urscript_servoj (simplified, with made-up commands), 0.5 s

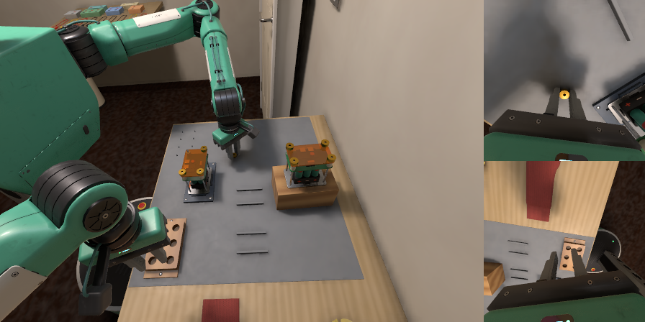R joints 100 50 -93 121 -83 90 126, 487 -199 174, 1 0 -100, -83 -56 -1, 28. L joints 91 49 -109 114 83 -74 32, 513 222 16, 0 0 -100, -57 -82 0, 19. Torso joints 574. Base. Camera 707 -286 592, -21 63 -75, 97 24 -7
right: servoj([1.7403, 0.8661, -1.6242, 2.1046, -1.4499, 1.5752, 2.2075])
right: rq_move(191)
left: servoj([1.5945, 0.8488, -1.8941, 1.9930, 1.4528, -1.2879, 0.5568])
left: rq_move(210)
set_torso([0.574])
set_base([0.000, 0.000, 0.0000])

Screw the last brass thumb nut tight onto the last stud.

left: servoj([1.6320, 0.8600, -1.8565, 2.0196, 1.4997, -1.3396, 0.7209])
left: rq_move(255)
set_base([0.000, 0.000, -0.0001])
